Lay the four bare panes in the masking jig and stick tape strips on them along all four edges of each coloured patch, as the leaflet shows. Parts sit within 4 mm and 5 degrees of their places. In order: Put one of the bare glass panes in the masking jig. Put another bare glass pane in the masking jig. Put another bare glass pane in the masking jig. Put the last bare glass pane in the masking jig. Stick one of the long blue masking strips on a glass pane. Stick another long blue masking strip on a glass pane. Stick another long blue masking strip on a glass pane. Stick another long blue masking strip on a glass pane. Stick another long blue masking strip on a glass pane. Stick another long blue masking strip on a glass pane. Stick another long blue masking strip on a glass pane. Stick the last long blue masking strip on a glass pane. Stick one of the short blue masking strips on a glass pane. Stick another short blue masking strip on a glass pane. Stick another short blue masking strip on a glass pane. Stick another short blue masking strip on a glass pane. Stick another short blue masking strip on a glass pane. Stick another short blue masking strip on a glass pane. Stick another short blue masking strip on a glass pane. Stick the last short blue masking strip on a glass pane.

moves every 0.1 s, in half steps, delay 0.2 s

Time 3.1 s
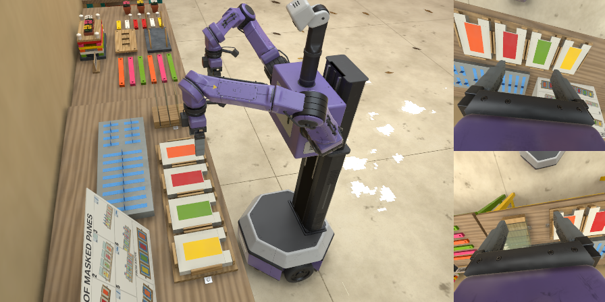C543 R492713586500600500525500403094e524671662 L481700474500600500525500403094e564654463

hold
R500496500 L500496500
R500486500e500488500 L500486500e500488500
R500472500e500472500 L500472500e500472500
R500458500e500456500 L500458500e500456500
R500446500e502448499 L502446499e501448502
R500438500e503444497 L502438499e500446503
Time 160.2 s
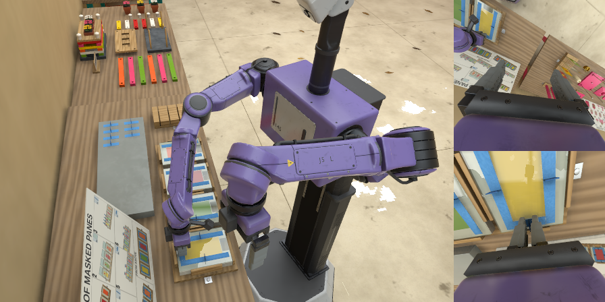C543 R471762413499600500523500403013e481678491 L512660353500600500549500413094e591618379

R500498500
hold
hold
hold
R501496502
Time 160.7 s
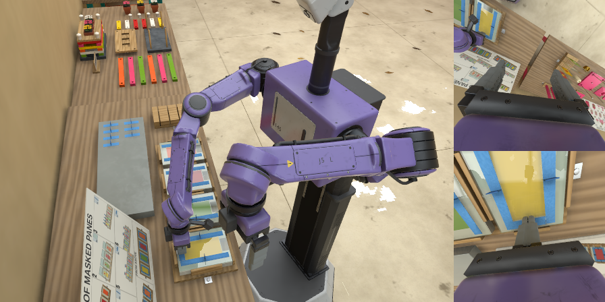C543 R471762413499600500523500403000e481678492 L512660353500600500549500413094e591618379

hold
hold
R500496500
hold
hold
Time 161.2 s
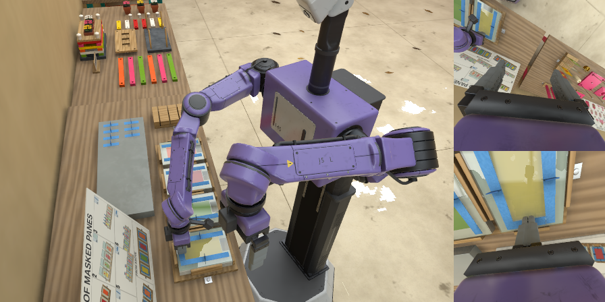C543 R471761413499600499523500403000e480678492 L512660353500600500549500413094e591618379

hold
R501502502
R501504502
hold
R500502500502500499518
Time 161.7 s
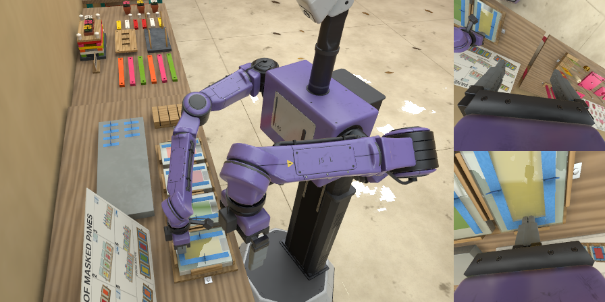C543 R471762413499600499523500403000e480678492 L512660353500600500549500413094e591618379

hold
hold
hold
R500498500
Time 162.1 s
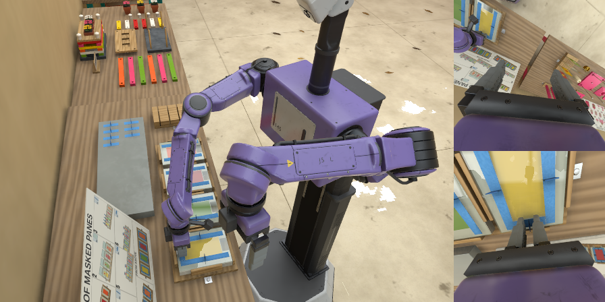C543 R471762413500600500523500403018e481678491 L512660353500600500549500413094e591618379

R501480502
R498462504
R493450516500496500500
R487454534500490500500e471472540
R474470563500482500500e458476566
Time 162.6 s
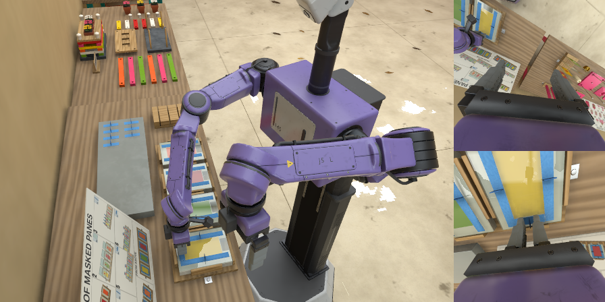C543 R471757414500600500524500403018e479674493 L512660353500600500549500413094e591618379

R463486590500474500500e450484588
R454498611500466500500e450488606
R450504622500462500500e456492616
R450504624502462499500e464496617
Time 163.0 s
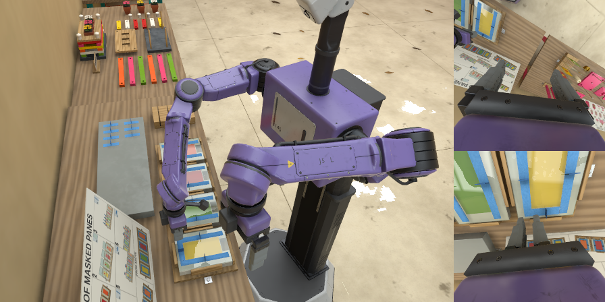C543 R465753427499600499537500407018e471671507 L512660353500600500549500413094e591618379

R448504626502462499500e474496620
R448502626503462500500e483496615
R445504625503462500500e492500616
R445504625503462500500e499504612
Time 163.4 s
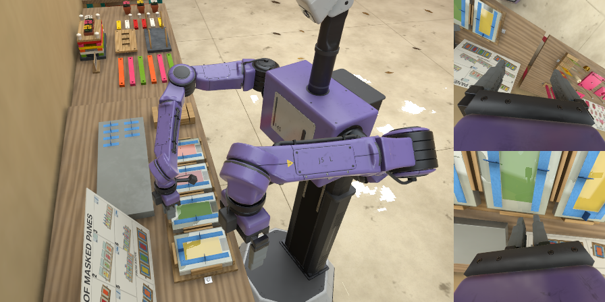C543 R457753446500600499555499417018e467670523 L512660353500600500549500413094e591618379

R445506625502462499500e508508610
R445504625502462499500e513508604
R444504624502462499500e520508600
R443502622500462500500e524508592
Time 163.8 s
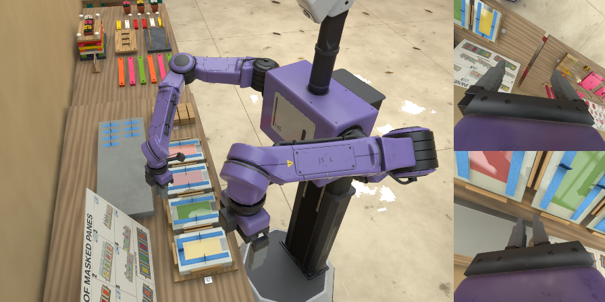C543 R448754468500600499573500432018e466671543 L512660353500600500549500413094e591618379

R443504622500462500500e528506588
R443504622501462502500e531508578
R441504621503462500500e532508570
R441502621501462502500
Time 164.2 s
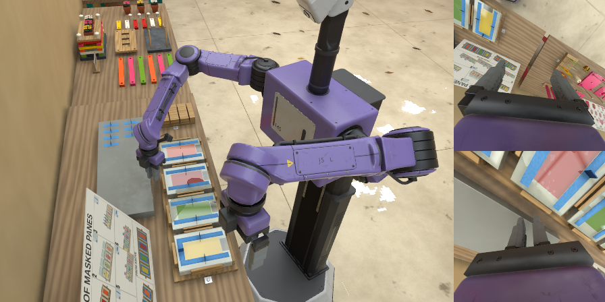C543 R438754489500600499587499451018e470672560 L512660353500600500549500413094e591618379

R440502619500462500500
R441504621500462500500
R440504619502462499500
R441504621501462502500
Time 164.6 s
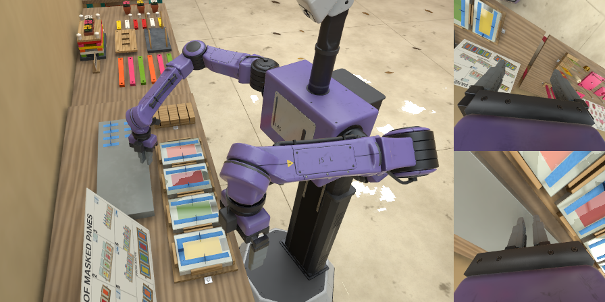C543 R426755513500600499597500475018e477673575 L512660353500600500549500413094e591618379

R440502619501462502500
R443502619501464502500e519510523
R442502618501464502500
R445502615500464500500
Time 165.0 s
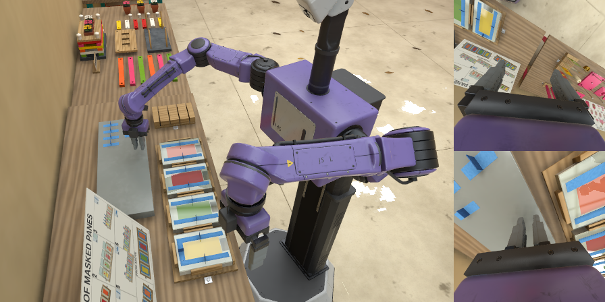C543 R416756532500600499600500495018e480673579 L512660353500600500549500413094e591618379

R447502606500466500500
R458500584501472502500
R469500559501480502500
R483500532
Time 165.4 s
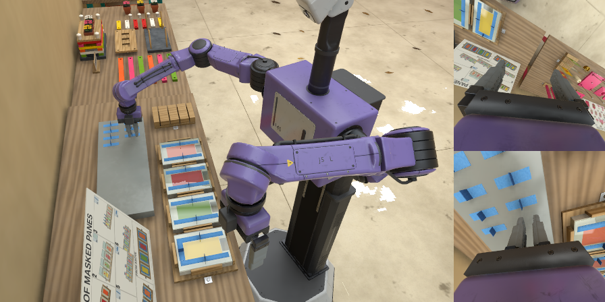C543 R406756554501600499598500518018e481675580 L512660354500600500549500413094e591618379

hold
hold
hold
R500512500
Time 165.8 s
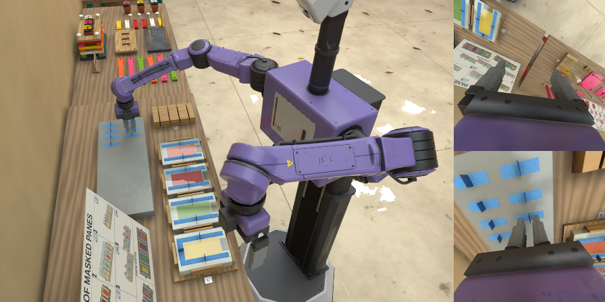C543 R404756558500600499597500523018e481675579 L512660353500600500549500413094e591618379

R501526502
R501534502
R500530500501500502500
R500520500
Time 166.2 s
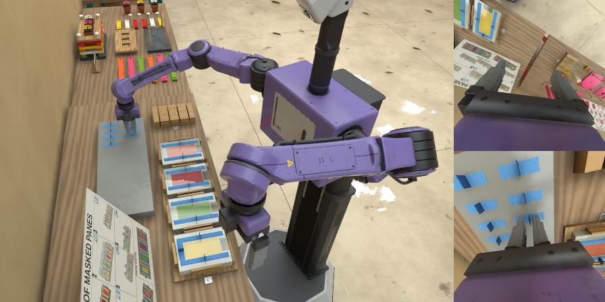C543 R404760558500600499597500522018e480676578 L512660353500600500549500413094e591618379

R500510500501500502482
hold
hold
hold
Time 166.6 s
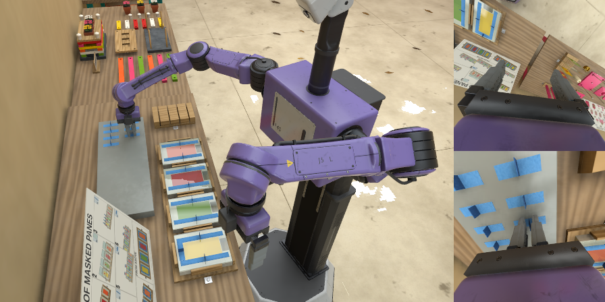C543 R404762558500600500597500523001e480677578 L512660353500600500549500413094e591618379

hold
R500498500498500507500
R500492500497500513500
R500474500498500510500
R502456496500502500500
R511448485501504492500
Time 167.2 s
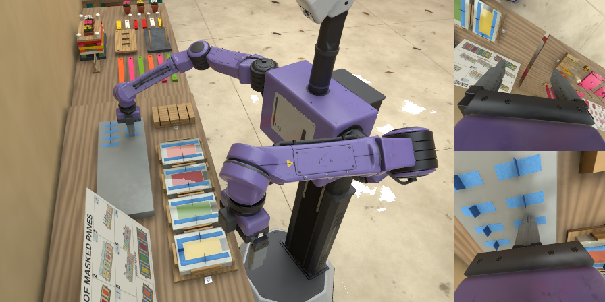C543 R404762558495600499597505523000e482676581 L512660353500600500549500413094e591618379

R521452469502510490500
R540468444502518493500
R556484423502526496500
R570496406500530497500e513500513
